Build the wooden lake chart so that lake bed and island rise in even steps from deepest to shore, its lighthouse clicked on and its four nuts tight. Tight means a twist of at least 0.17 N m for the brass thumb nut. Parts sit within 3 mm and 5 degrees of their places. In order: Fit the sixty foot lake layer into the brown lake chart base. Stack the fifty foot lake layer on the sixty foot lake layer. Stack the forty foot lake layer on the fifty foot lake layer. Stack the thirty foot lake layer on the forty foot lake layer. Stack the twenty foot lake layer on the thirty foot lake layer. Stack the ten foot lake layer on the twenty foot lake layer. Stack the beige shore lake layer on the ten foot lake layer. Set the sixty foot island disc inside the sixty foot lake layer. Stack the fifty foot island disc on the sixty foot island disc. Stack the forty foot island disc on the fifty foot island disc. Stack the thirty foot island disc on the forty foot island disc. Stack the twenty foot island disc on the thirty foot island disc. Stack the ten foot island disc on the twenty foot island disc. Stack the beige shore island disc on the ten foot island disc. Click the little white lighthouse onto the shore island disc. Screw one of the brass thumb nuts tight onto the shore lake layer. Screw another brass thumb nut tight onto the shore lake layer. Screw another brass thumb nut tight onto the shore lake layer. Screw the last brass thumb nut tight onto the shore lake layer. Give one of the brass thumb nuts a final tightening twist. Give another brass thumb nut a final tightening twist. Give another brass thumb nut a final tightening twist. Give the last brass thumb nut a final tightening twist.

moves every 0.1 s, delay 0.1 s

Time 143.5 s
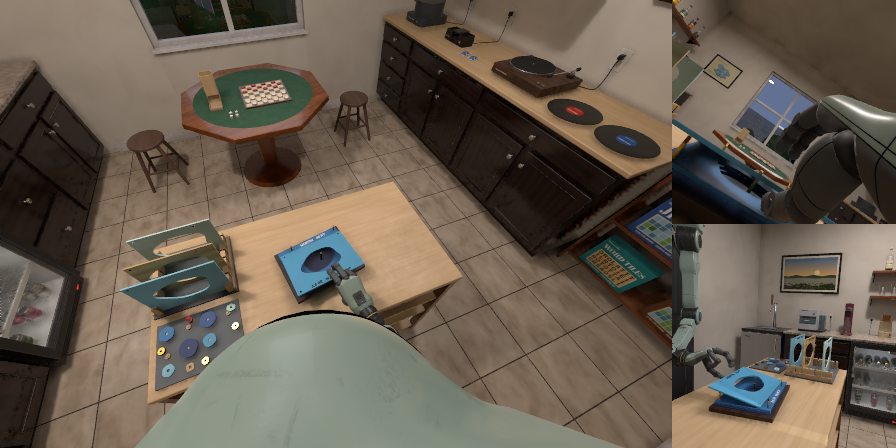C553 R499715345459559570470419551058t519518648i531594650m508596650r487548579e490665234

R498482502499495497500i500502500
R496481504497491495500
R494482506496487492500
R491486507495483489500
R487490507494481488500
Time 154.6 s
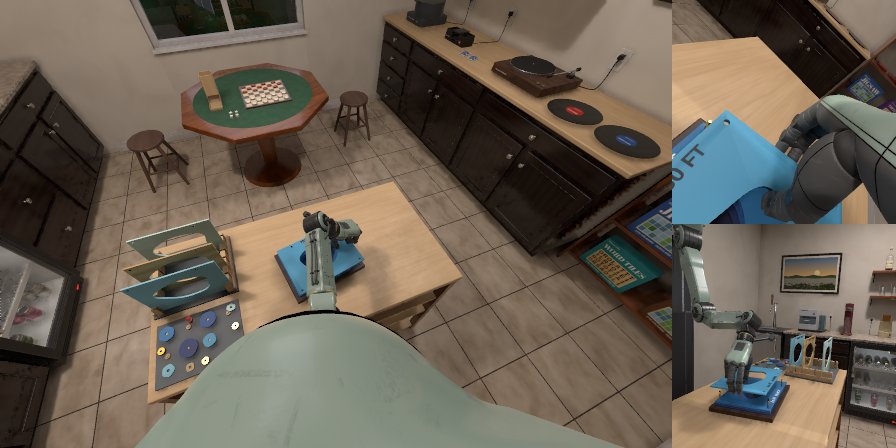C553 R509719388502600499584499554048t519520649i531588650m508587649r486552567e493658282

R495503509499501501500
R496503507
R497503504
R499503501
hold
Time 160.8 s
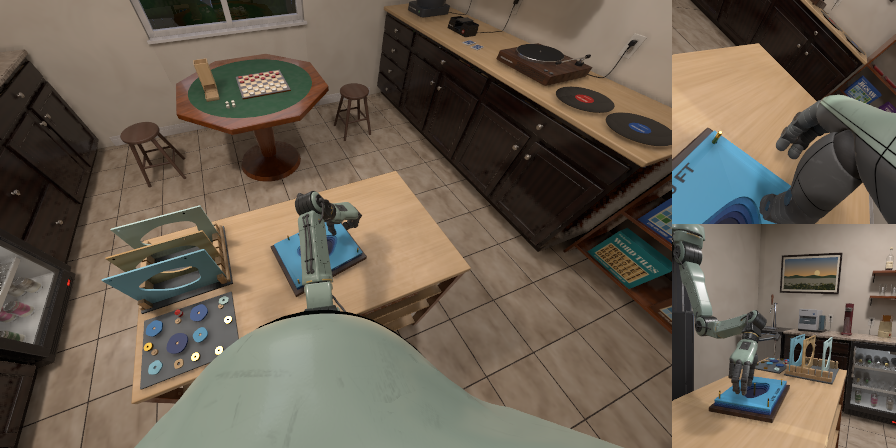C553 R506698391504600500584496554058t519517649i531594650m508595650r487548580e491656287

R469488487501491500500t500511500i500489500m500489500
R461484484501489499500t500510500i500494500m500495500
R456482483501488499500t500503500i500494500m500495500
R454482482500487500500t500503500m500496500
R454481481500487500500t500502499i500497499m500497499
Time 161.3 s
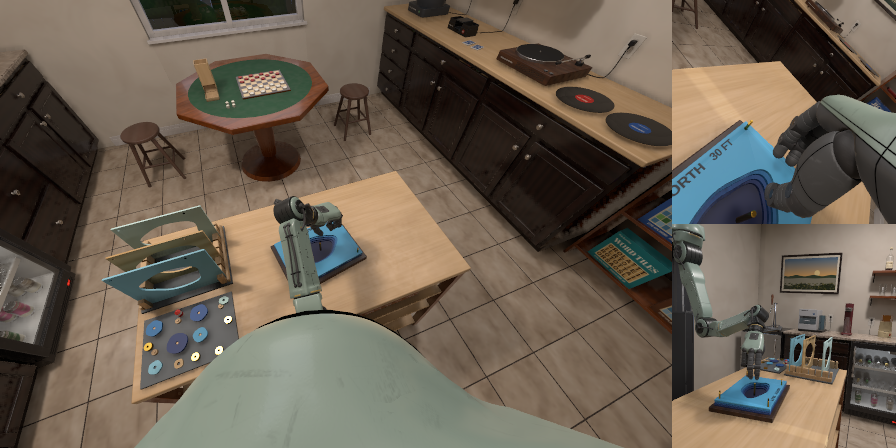C553 R488691385505600503574494567032t520531649i531582650m508583650r487548580e487659279

R454481482500487500500t501511497i499494498m500494498r500500497
R454481482500487501500t500501500i500501500m500499500r501500500
R454481482500487501500t500503500i500499500m500498500r500500499
R455482481500487500500t500506499i500497500m500497499r500501497
R454482482501487500500t500498501i500501501m500502501r499500501
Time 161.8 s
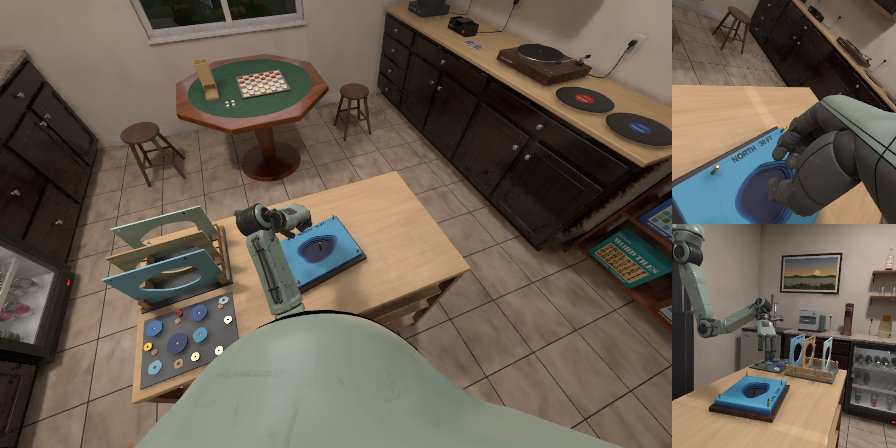C553 R462680375505600505555493583023t520535648i531578649m508578649r487548579e482660273

R454481482501487500500i500503501m500503501r500500502
R454481482500487500500
R454481482500487500500m500501500
R454481482500487500500
R455481482500487501500
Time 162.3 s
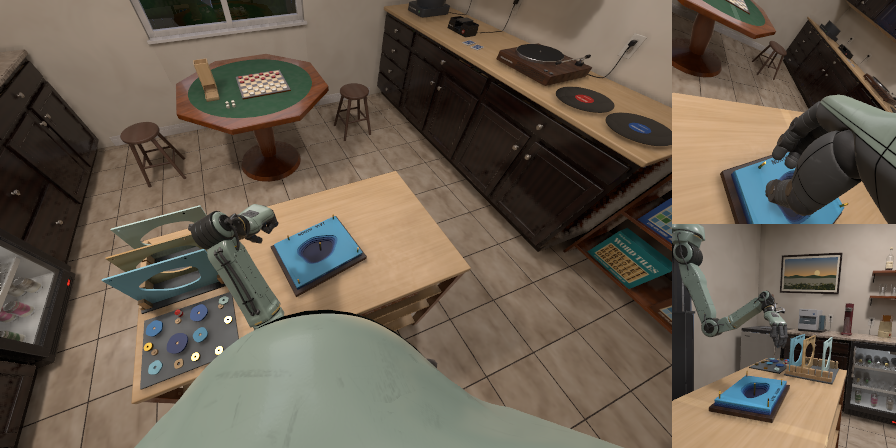C553 R437670365504600508532491594026t520534649i531579650m508579650r487549580e474659271

R454483482500487501500
R454485482501487500500
R453489481501487500500
R453494481500486501500
R452498481500486501500
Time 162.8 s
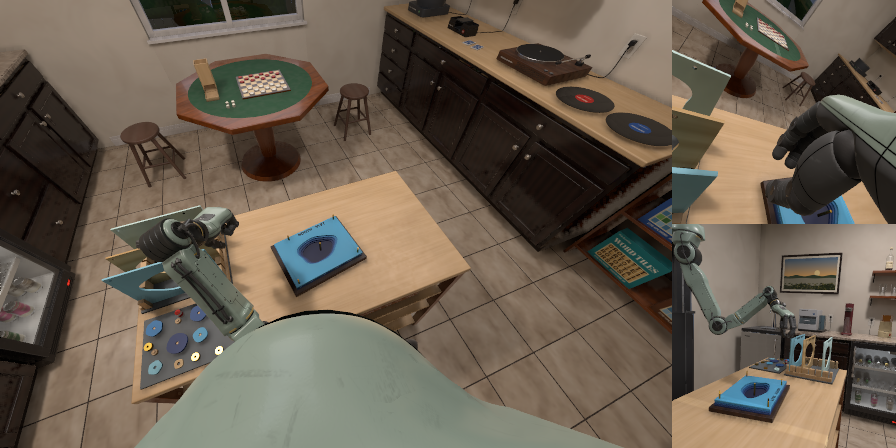C553 R411661355502599511508489599026t520534649i531579650m508579650r487549580e465656271

R452500481501486501500
R451500481501486501500
R452501480501486501500
R453501481501487501500
R455501482500487502500
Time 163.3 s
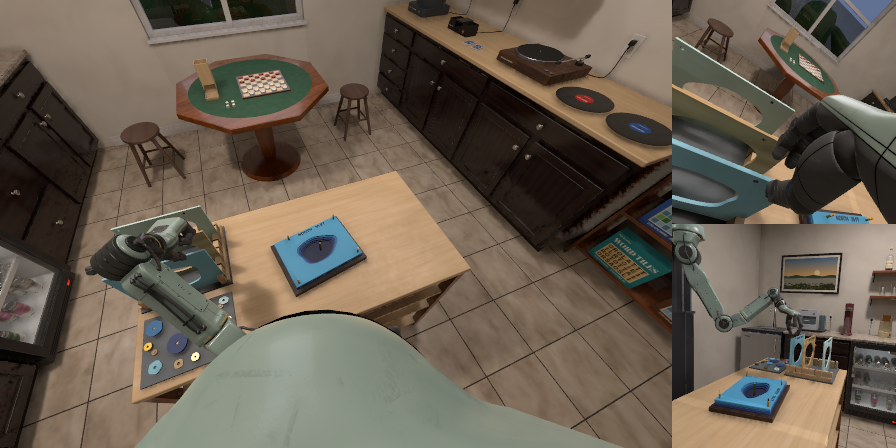C553 R384660344499599513482487598026t520534649i531579650m508579650r487549580e456654269

R462502485500489502500
R472503489501492501500
R484503494500495501500
R493502497
R499501500500499501500
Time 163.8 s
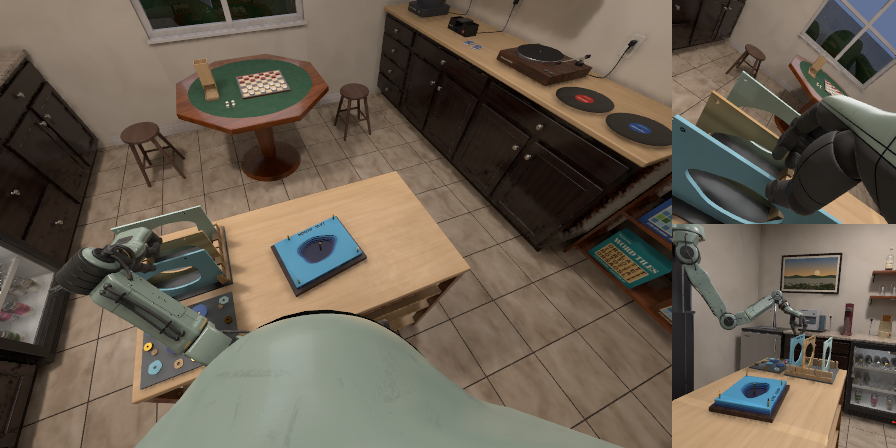C553 R366662337496599513465486593026t520534649i531579650m508579650r487549580e450651268

hold
hold
hold
R500504501t500503500i500497500m500498500
R499509501t500506500i500494500m500495500
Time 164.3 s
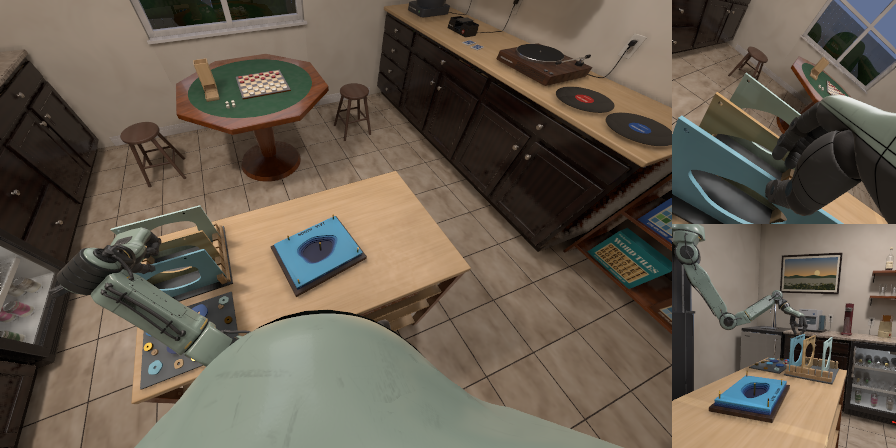C553 R365662337495599513464486592026t520534649i531579650m508579650r487549580e450651268

R499514501i500494500
R500517501t500505500i500493500m500495500
R501515500t500505500i500494500m500495500
R501511500t500505500i500493500m500495500
R500507500t499505500i500493500m500495500
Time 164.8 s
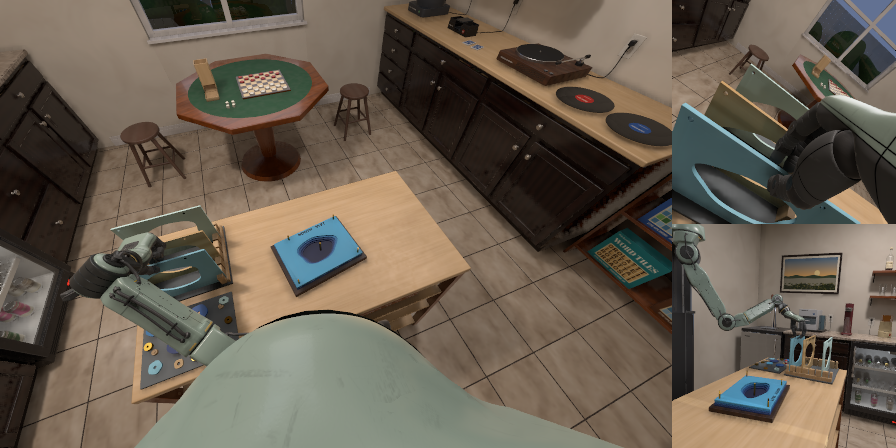C553 R365669337495599513464486592011t520541649i531571651m508573650r487549580e452652267

R500505500t499505500i500493500m500495500
Rt500500499i500498499m500495500
Rm500495500
R500501500t501508498i499493498m500498499
Rt502522493i497488496m499494496r500500497
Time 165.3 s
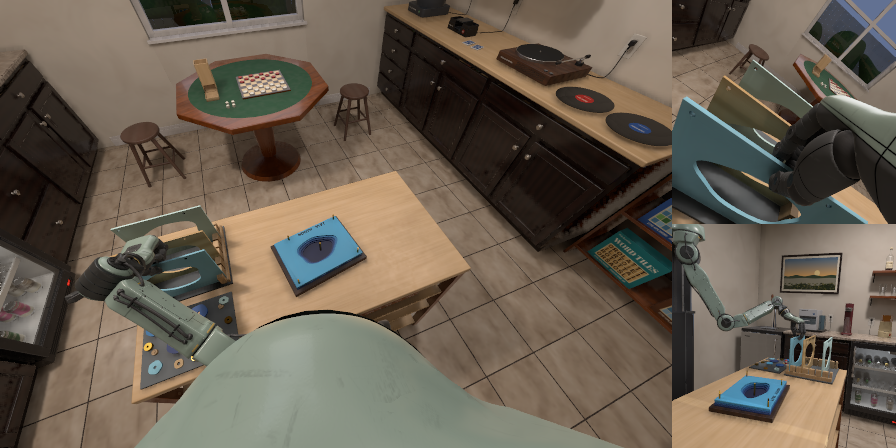C553 R365671337495599513464486592004t519543649i531566650m508565650r487549580e453653266

Rt504533487i496483494m499489493r500500496
R500498500t504535485i495481492m499486492
R500495500i495480492r500500497
R500486500499500499500t504533485r500500497
R500478500498500499500r500500497
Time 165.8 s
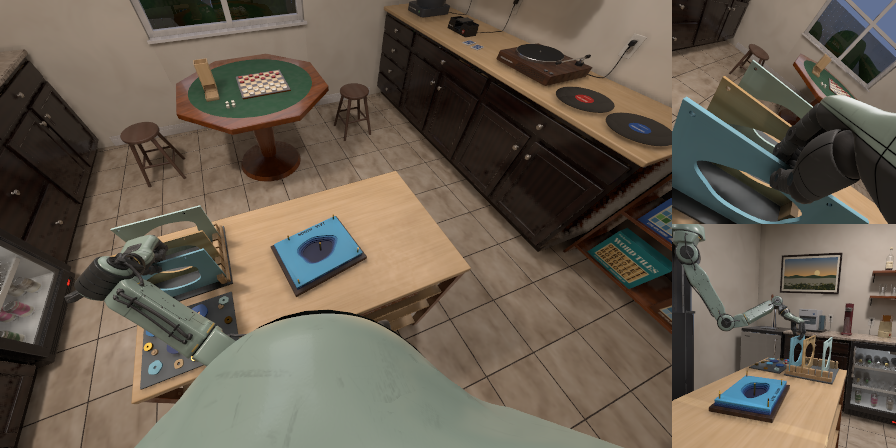C553 R365670337495599513464487593000t519546649i530565651m509565649r487549575e452652267

R501468502497500499500r500500497
R505463503495500498500r500501497
R513464506496500498500
R523471510497500498500r500501497
R534481514
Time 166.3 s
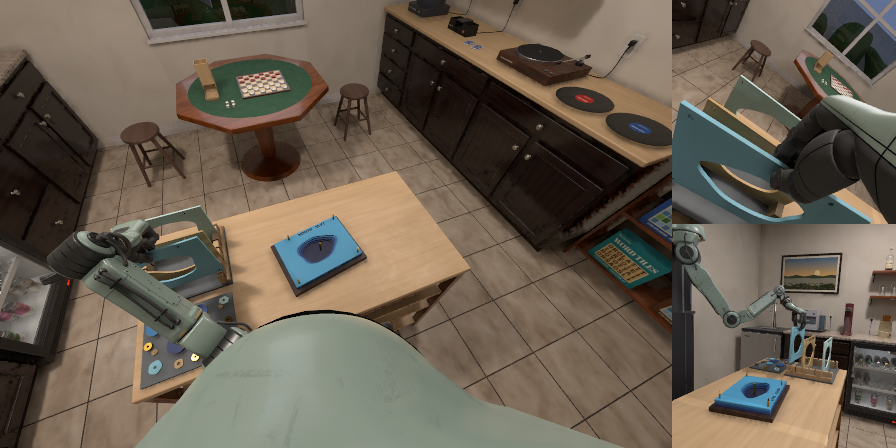C553 R368655338497600507465492593000t519546649i530564651m509565649r487550571e447648272

R543489517499500500500
R548496518i497481492r499502498
R549498519
R549499520
R549499519i494484493m497484491
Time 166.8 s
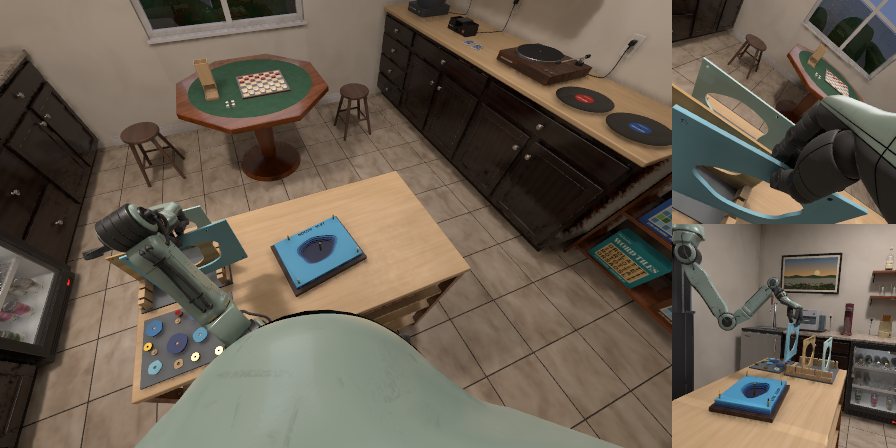C553 R391649347498600505464494593000t519546649i533562651m510566650r486552567e456651277

R549499519
R549499519
R549499519
R548499519
R548499518501500500500
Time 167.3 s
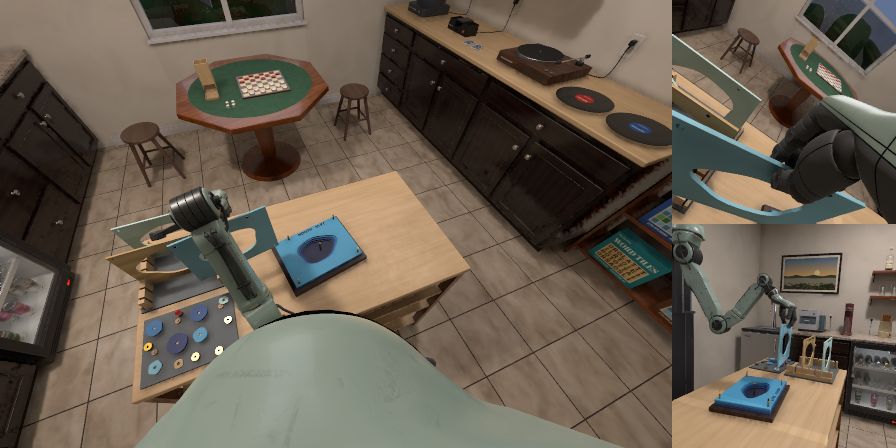C553 R418649358498600505464494593000t518546649i532562651m508566650r486552567e470655280

R547499515502500500500
R545500510506499502500t507533485
R542502504510498504500
R540503498513498505500
R538504495515497506500
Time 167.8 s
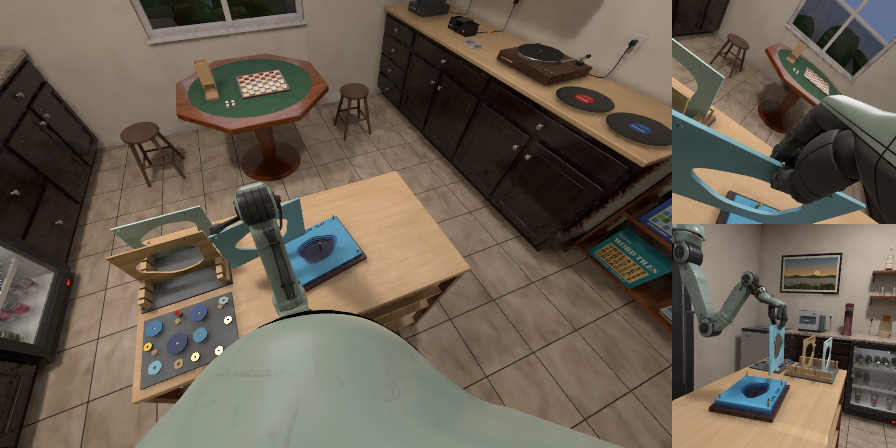C553 R443649364494599514463485592000t518546649i532562651m508566650r486552567e484659276

R537505493516497507500
R536506493517497507500
R536508493517497507500
R536509494516497508500
R533510495515498507500
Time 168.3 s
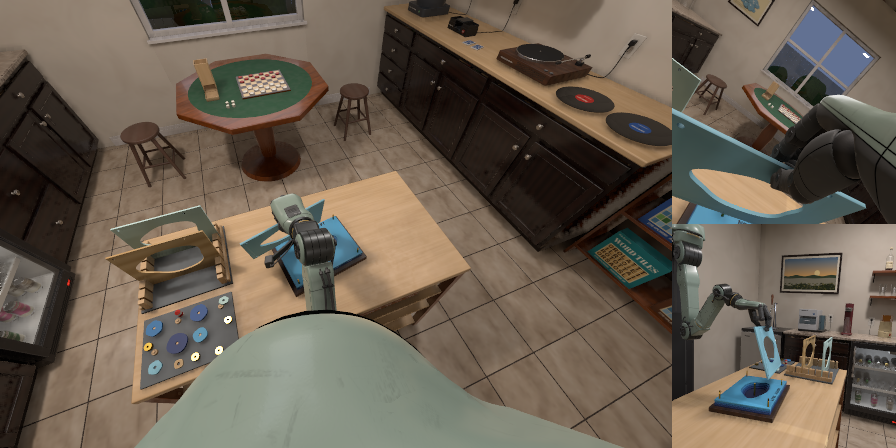C553 R463652362480589542461454580000t518546649i532562651m508566650r486552567e496666248

R530511496513498507500
R528511496512498506500
R527511496512498506500
R526511496512498506500
R526511496512498507500
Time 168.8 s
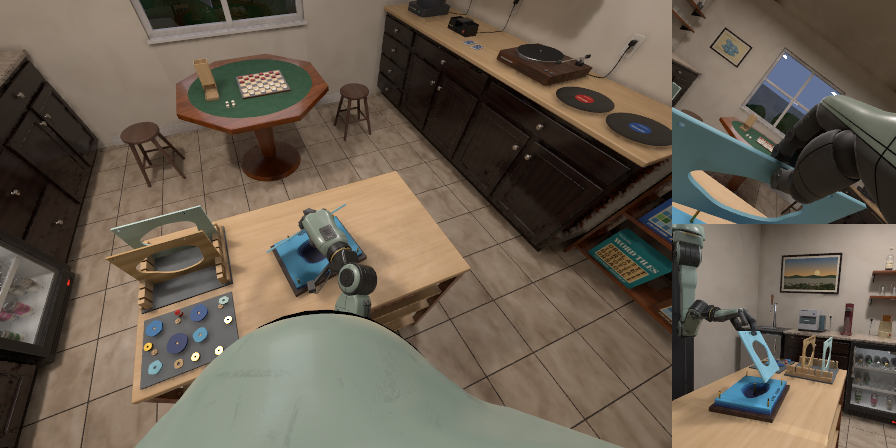C553 R480657361467572561466431563000t518546649i532563651m508566650r486552567e494665230

R526511496511498507500t508533485i494483492
R522509497509498505500
R514505499507498503500
R507502500504499502500
hold
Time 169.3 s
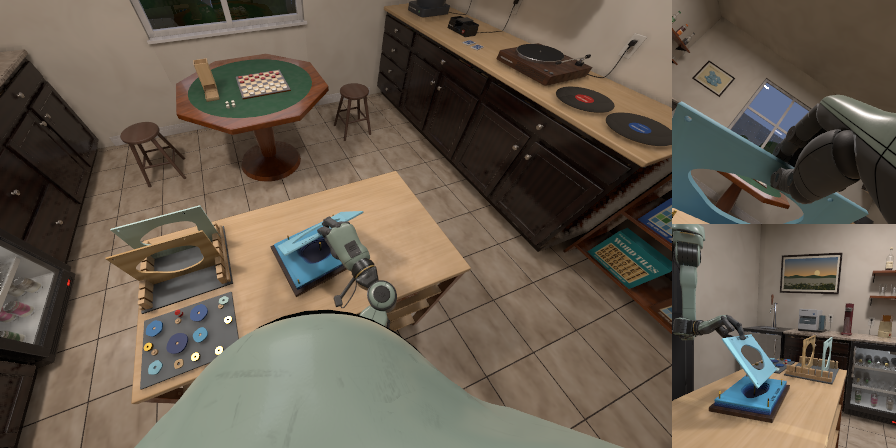C553 R492661359458556572472417548000t519547648i530564651m508566650r486552567e490665230

hold
hold
hold
hold
R500500500
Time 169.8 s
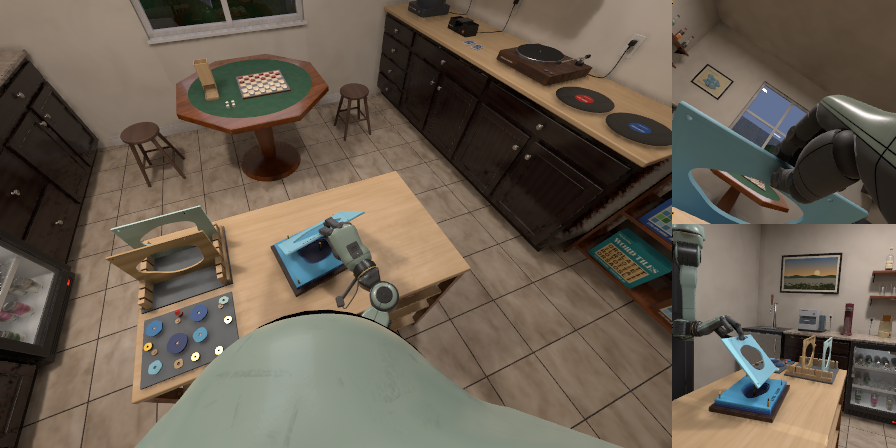C553 R492661359458555572472416547000t519547648i530565651m508566650r486552567e490665230

Re500493499
Re499487499
Re499484498
Re499483499
Re500481499
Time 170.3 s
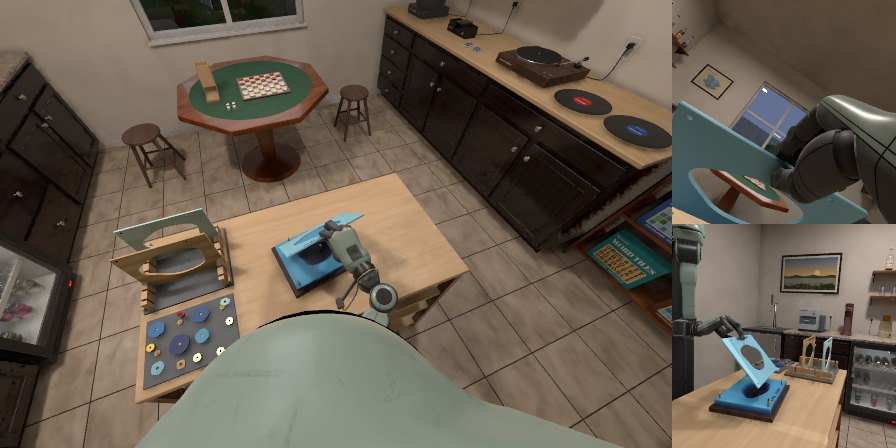C553 R492666359458555572472416547000t519547648i530565651m508566650r486552567e490665230

Re500482500
Re500484500
Re500487500
R500499499
Re500496500
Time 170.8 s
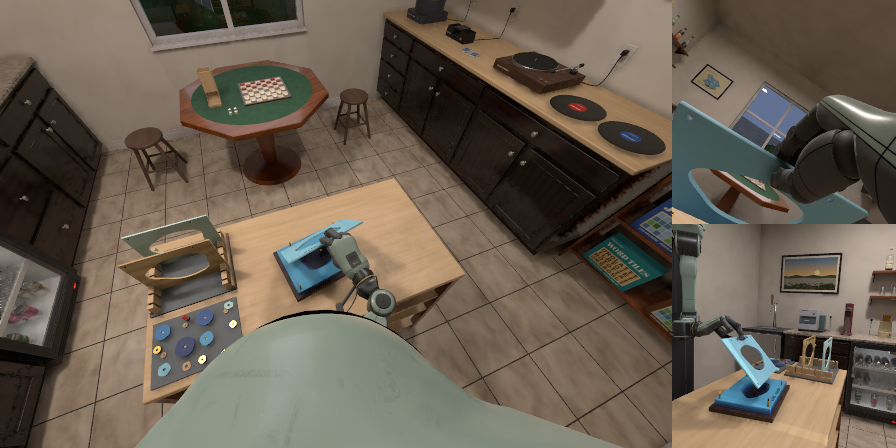C553 R492675359457555572472416547000t519547648i530565651m508566650r486552567e490665230

R500499500
hold
hold
hold
R499504501500500501500
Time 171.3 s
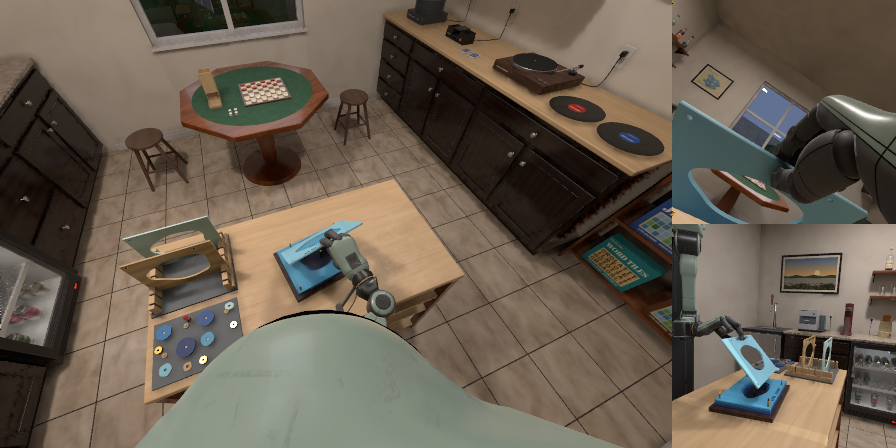C553 R492676359458555572472416547000t519547648i530565651m508566650r486552567e490665230

R498510503500501502500
R496518506499501503500
R494525508498501503500
R495526507499501502500
R498523503
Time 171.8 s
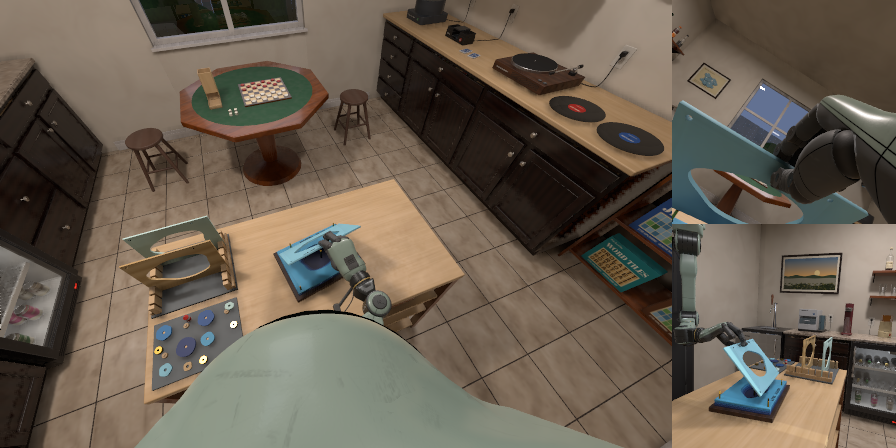C553 R490684362456555572476416549000t519547648i530565651m508566650r486552567e492665231

R502520497499500500500
R506519491499500499500
R508520487500500497500
R509523485500499496500
R508524486499499497500
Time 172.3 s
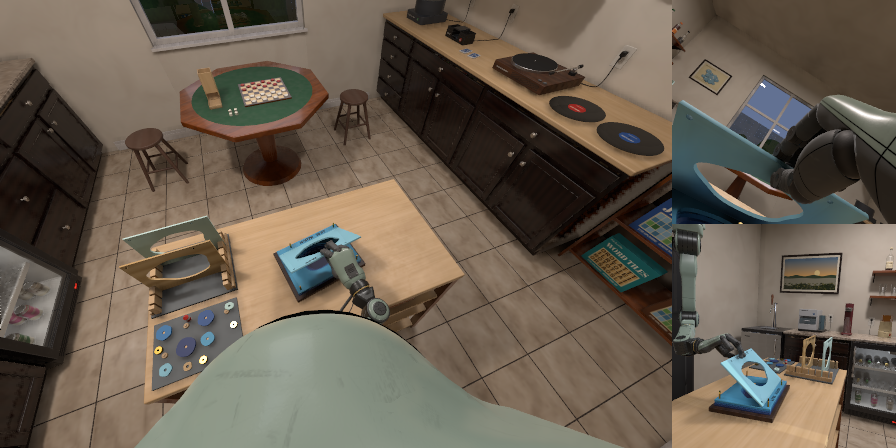C553 R492696359457555571475417550000t519546649i530564651m508566649r486552567e491665232

R507523489499499497500
R505518492499500497500
R503512495499500498500
hold
R500501500499500499500t506534485m499488493
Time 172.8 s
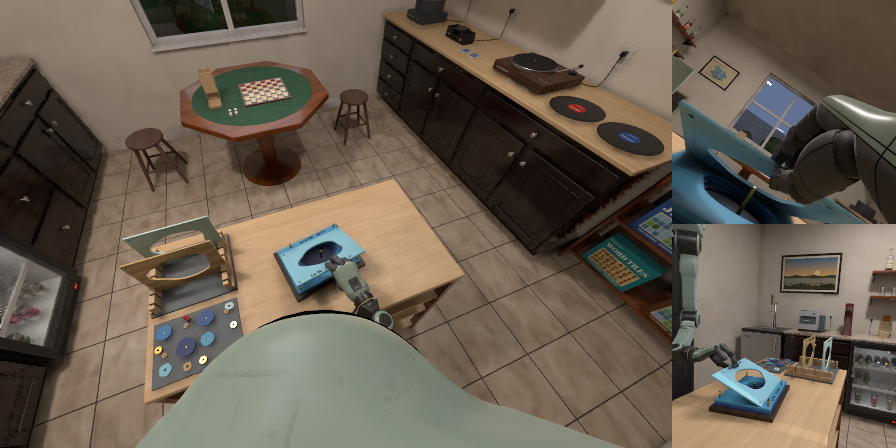C553 R495706354459557571471418550000t519545649i530564651m508564648r486552567e491665233

hold
hold
R500504499t503518494i499491497m500494497
R501508498t500501500i500499500m500500501
R502513498t500499500i500501500m500501500
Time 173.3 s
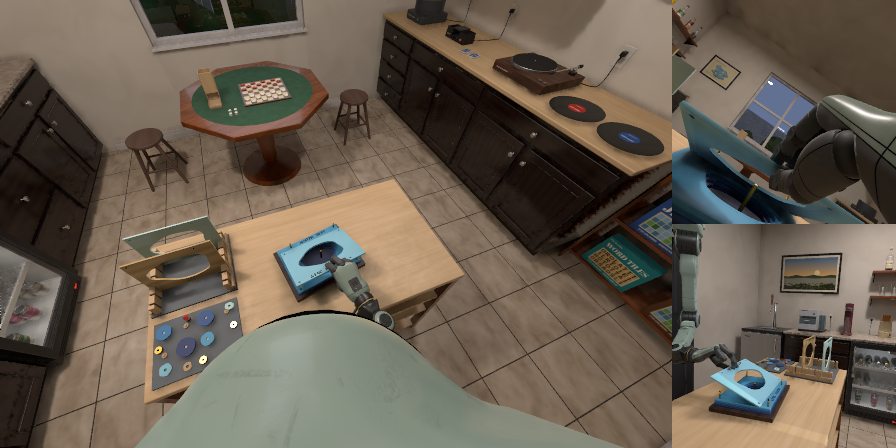C553 R495707353459558570471419550001t519544649i530564651m508563648r486552567e491665233

R502516497
R502516497t500501499i499501500m500502500
R501514498i499501500m500502500
R501510498t500498499i500506500m500506500r500500501
R502506497t500496499i500514500m500510501r500498505
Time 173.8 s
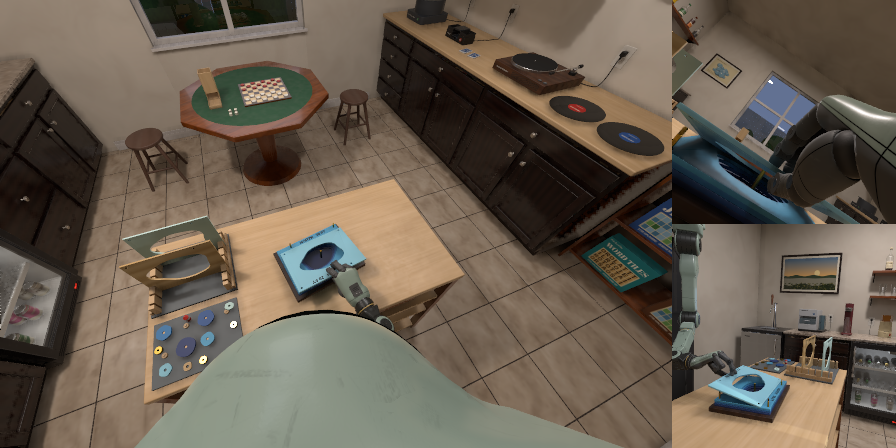C553 R496715352459558570471419550007t519540650i530566651m508566648r486552567e492666236

R504501493t500492498i500516498m500512501r500499506
R505497490t500491499i500511499m500513501r500499506
R506494489t500490500i501508499m500512501r501499506
R506492489t500490501i501507501m500512501r501499505
R505489492t500490500i500509500m500511500r501498505
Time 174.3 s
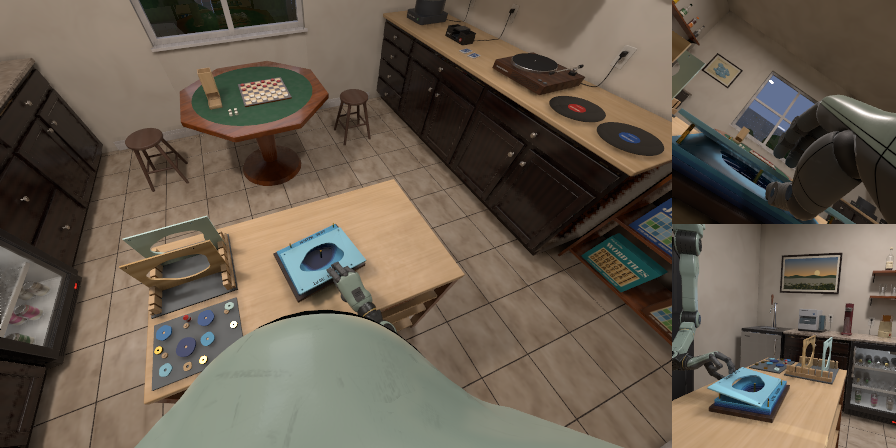C553 R499715347459558570470419550037t519528648i530584650m508585650r486550576e490665234

R502485495t500492500i500509500m500509500r500499503
R500483499500499499500m500505500
R499483501499498498500m500501500
R498482503498494497500
R496481503498490494500
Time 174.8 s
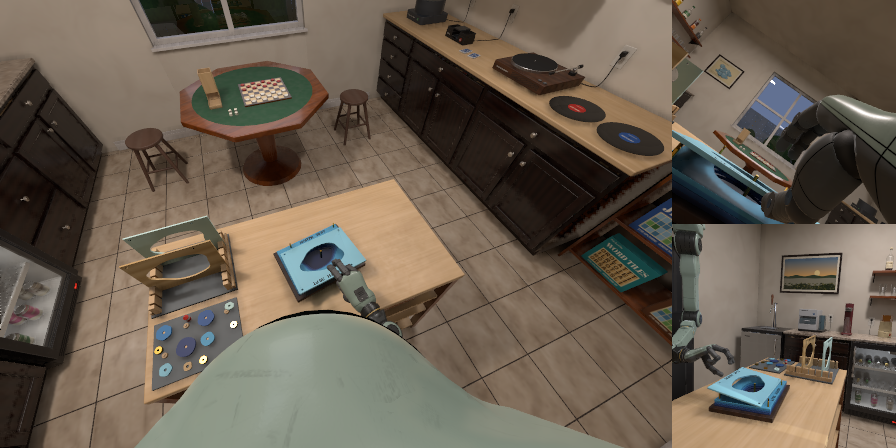C553 R500707346459560569468420551056t519519648i531594650m508595650r487549580e488665231

R494483505497485491500
R490487506495482490500
R487491507494481489500
R484494507494480488500
R481497508495480488500
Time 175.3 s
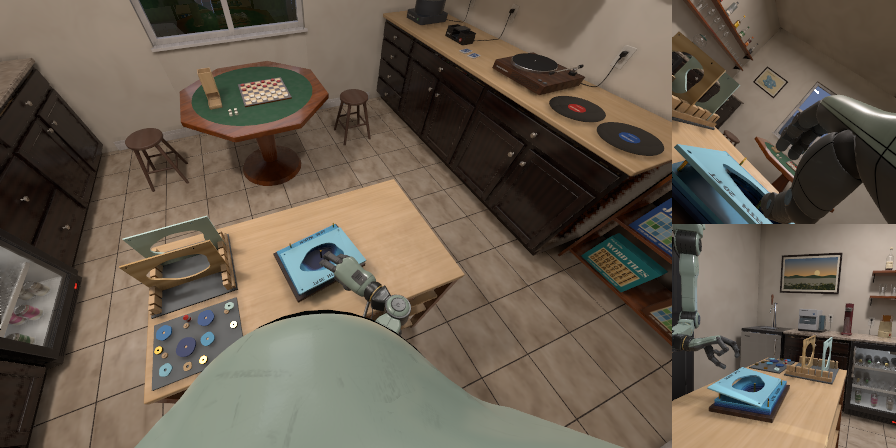C553 R495700347453572552442431544056t519519648i531594650m508594650r487549580e494666239

R480499508495480488500
R480501507494480488500
R480502508494480488500
R479504508495480489500
R479506507495481489500
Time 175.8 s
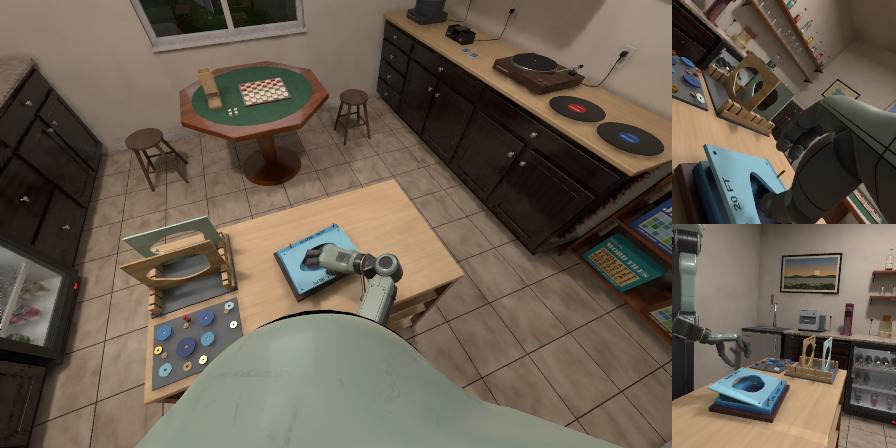C553 R484701351458587526415452522056t519519648i531594650m508594650r487549580e502665255

R479507506494481488500
R478507506494480488500
R478508506495480488500
R478509506495481488500
R478510506494481488500
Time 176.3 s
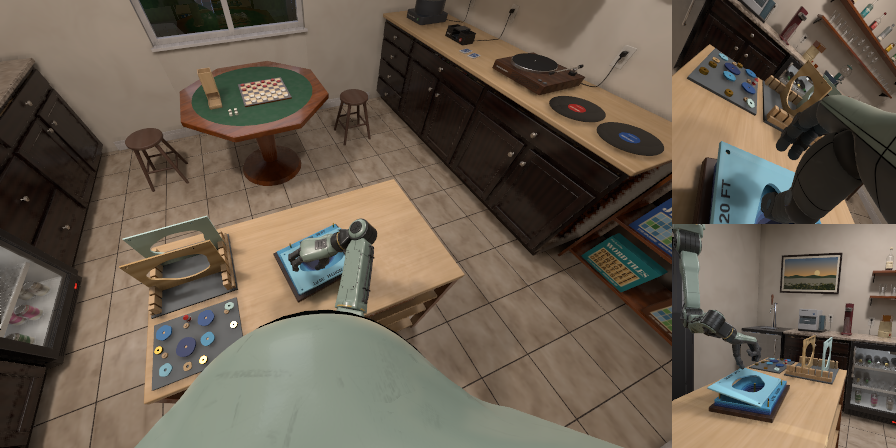C553 R473705353474597503404474491056t519519648i531594650m508594650r487549580e502661275

R479511506494481489500
R480513505495482489500
R481513504496483490500
R486510503497487492500
R491506502498492495500
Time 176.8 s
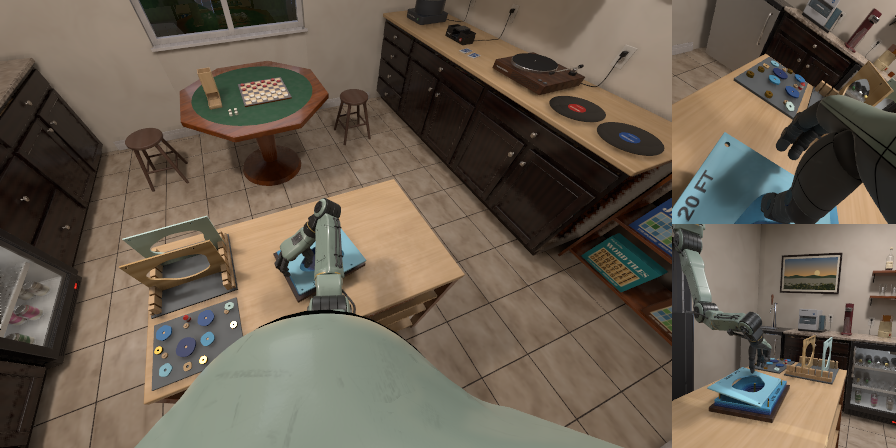C553 R463712355497599487409492459056t519519648i531594650m508594650r487549580e494652294

R496502501499496498500
hold
hold
hold
R499503501
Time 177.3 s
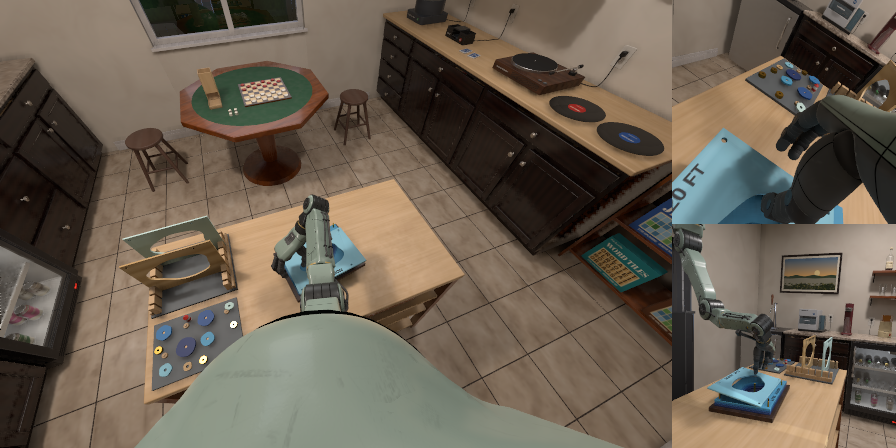C553 R461714356503599485412495452056t519519648i531594650m508594650r487549580e491649299

R498505502501501500500
R498508502
R499510501500501500500
R500510501
R500509500
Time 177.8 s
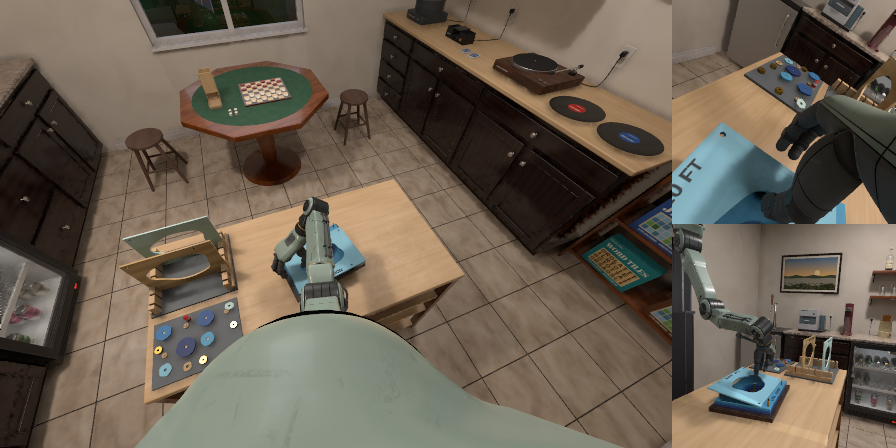C553 R460717357503599485412496453056t519519648i531594650m508594650r487549580e491648300

R500507499
R500505499
hold
hold
hold
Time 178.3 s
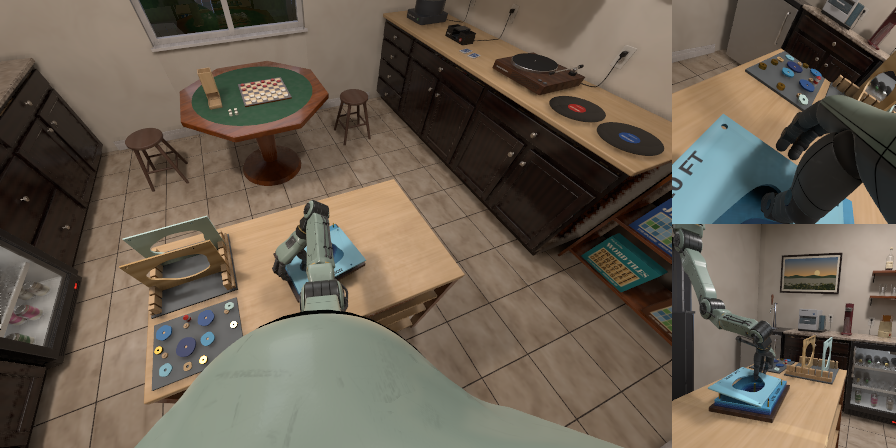C553 R460721357503599485412496453056t519519649i531594650m508594650r487549580e491648300

R500500499t501504500i500497500m500497500
R500501498500499500500t501506500i500495500m500495500
Rt500501500i500495500
Ri500495500m500495500
Ri500495500m500495500
Ri500495500m500495500
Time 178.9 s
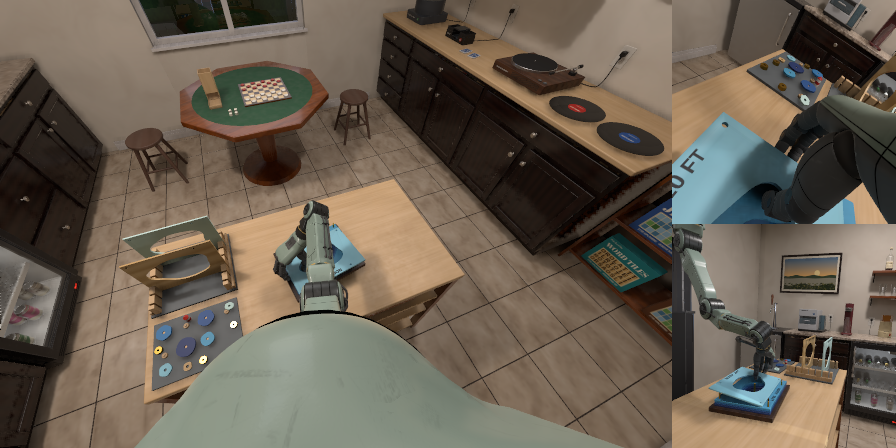C553 R460721356503599485412496453048t519520649i531587650m508588650r487549580e491648300

Ri500495500m500501500
Rt501502500i500499500m500499500
Rt501514498i499496499m500495498r500500498
Rt502525495i499491497m500488496r500500496
Rt503532492i498486496m500486495
Rt504529493r500500496
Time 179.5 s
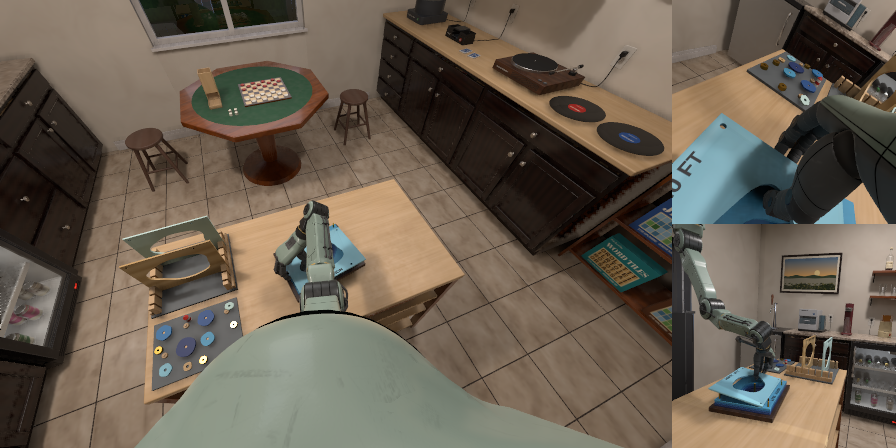C553 R460721356503599485412496453042t518523648i531584650m508585649r487549578e491648300

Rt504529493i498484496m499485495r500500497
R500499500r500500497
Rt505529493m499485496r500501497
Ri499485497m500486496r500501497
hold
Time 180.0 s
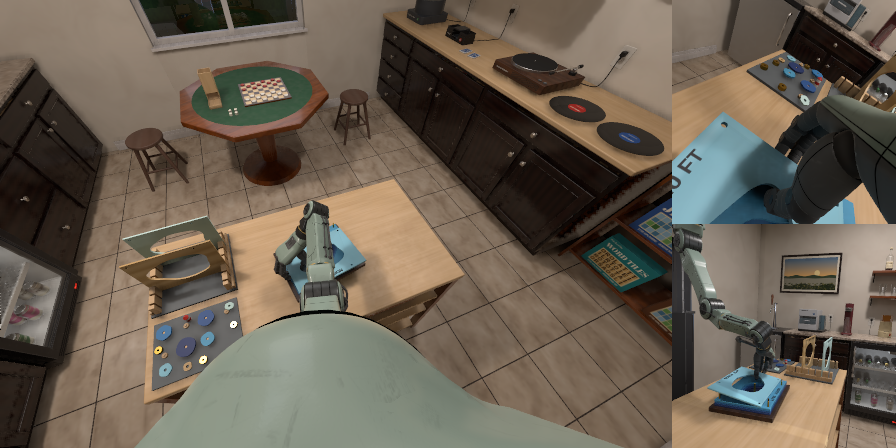C553 R460721356503599485412495453040t518524648i530583649m508584649r487549572e491648300

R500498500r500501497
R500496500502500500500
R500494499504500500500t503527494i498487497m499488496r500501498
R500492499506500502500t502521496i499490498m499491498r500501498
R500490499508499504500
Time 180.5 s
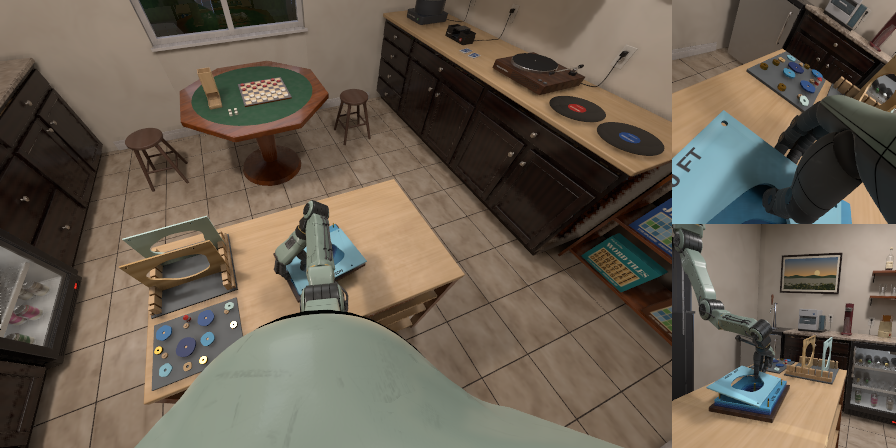C553 R460720356503599488412497452041t519524648i531583650m508583649r487551568e491650298

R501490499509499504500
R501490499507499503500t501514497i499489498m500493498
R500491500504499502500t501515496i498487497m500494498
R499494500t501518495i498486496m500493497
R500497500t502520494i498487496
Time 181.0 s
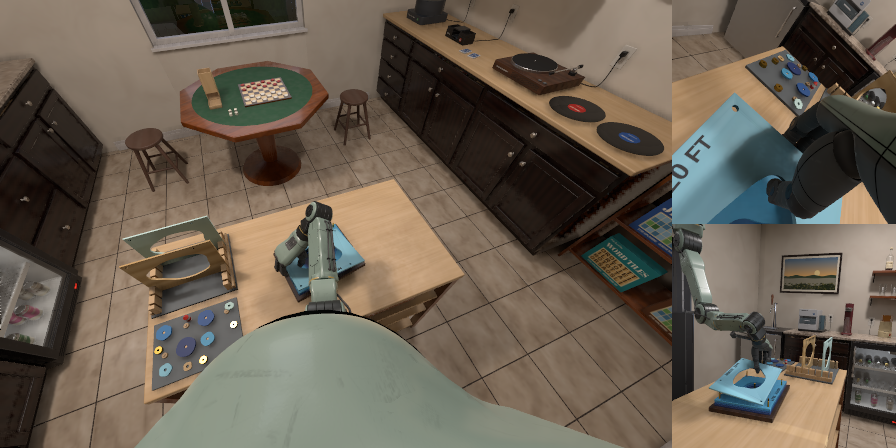C553 R460714356496600501413497451021t520535647i530577649m508573647r487551567e493654290

R500499500t502523493i499485496m500493498
R500500500500500501500m500494499
Ri498486496
hold
R500500500500499500500
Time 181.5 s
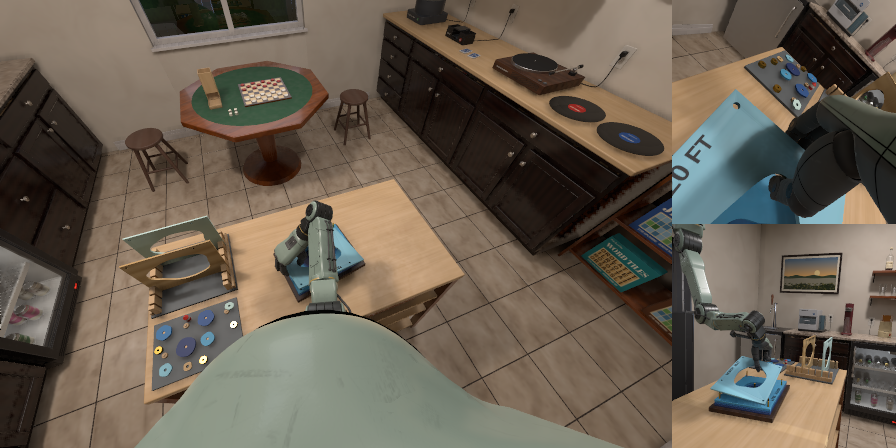C553 R460714356496600501413497451012t519539646i531573648m508568646r487551567e493654290

R500502500
R499504499501500499500
R499506498501500498500
R500507498502499497500
R500509498502499497500
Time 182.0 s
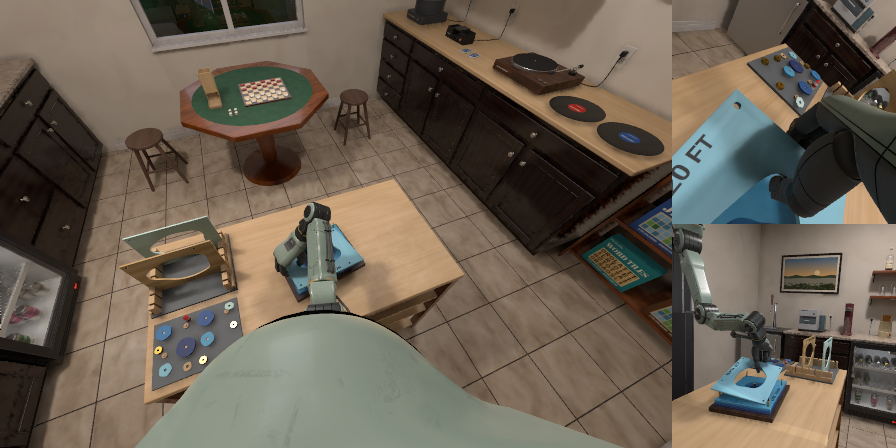C553 R460715356499600503413500450012t519539646i530573648m508568646r487551567e492655289

R499509498502499498500
R499509498502499498500
R500509498502499497500
R500509498502500497500t502516495i499488497
R500507498502500498500t502510498i500491498m500500501r500501500
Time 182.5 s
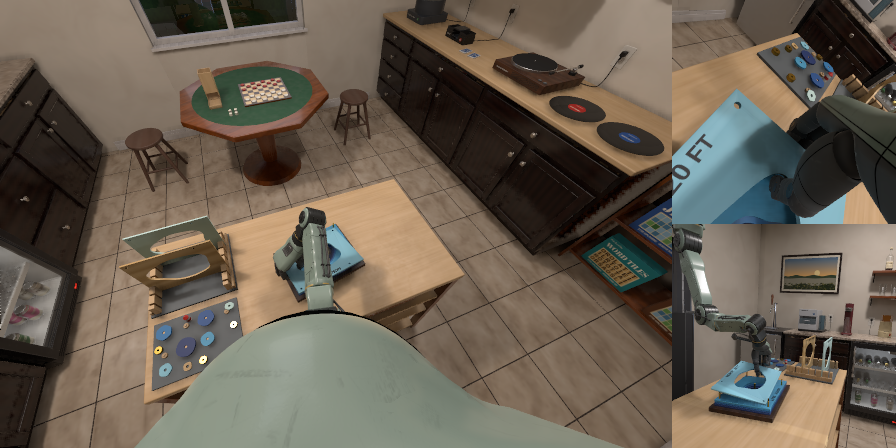C553 R460720355505600507415508449012t519540646i530573648m508568646r487551567e491656286

R499505498501499499500
Rm500499500
R500500500500500500500
Rt501513497
Rt501511497
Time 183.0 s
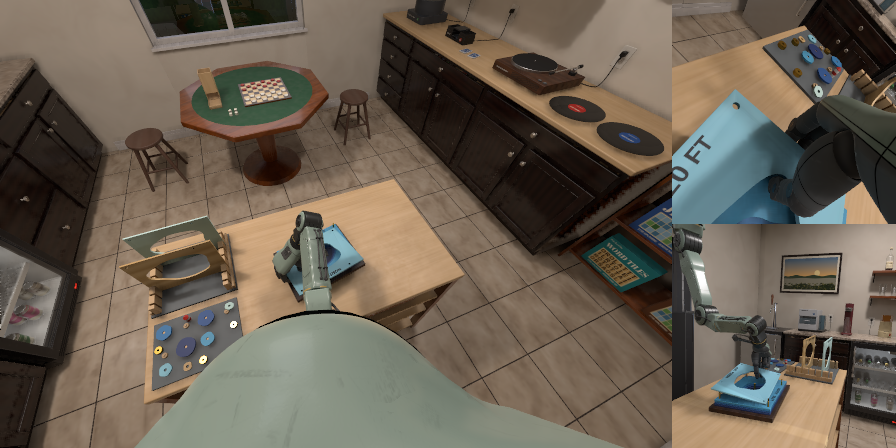C553 R460722355509599509415513449013t519538647i531574648m508568647r487552567e491657285

hold
Rt501506499i499495499m500499500
Rt500499500i500499500m500499500
R500500500499499501500i500501500m500501500
R500500500498500501500
R500500499497500501500t500501500i500501500m500502500
R499500498497500501500t500499500i500501500m500502500
R499500498497500501500t500496500i500505500m500506500r500500501
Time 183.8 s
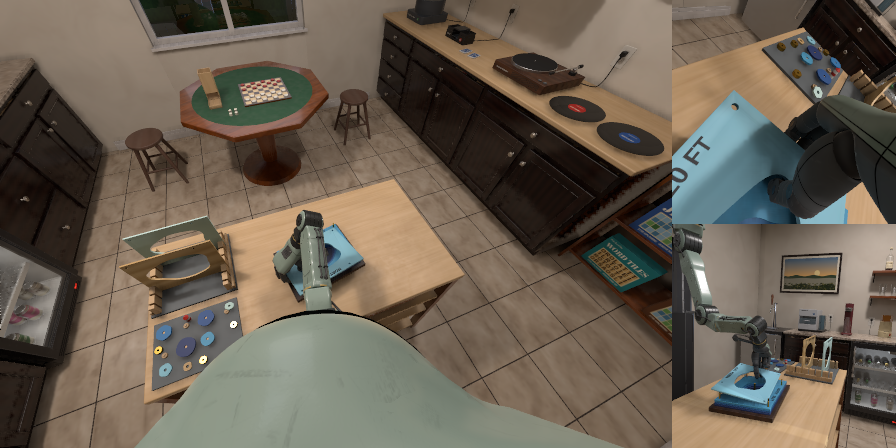C553 R460722354508599507415511448018t519536647i531576649m508570647r487552567e491656286

R500499499497499501500t501489501i500511501m500514502r500498505
R500499499497499501500t501483501i500517500m500517502r500496508
R499499499497500501500t501481501i499518500m500517502r500497508
R499500499497500500500t500491501i499508501m500514501r500499507
R500500498496500500500t500499501i500501501r500500505
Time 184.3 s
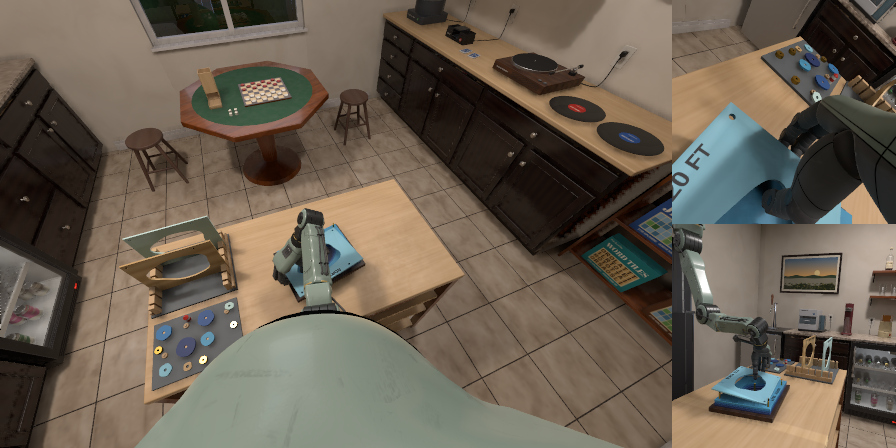C553 R459722353506600502415506447052t520519648i531593649m508588649r487549574e491655288

R500499498496499501500t500503500m500502500
R499499499497499501500i500498500
R499498500496500501500m500498500
R500498500495500501500
R501497500495499501500
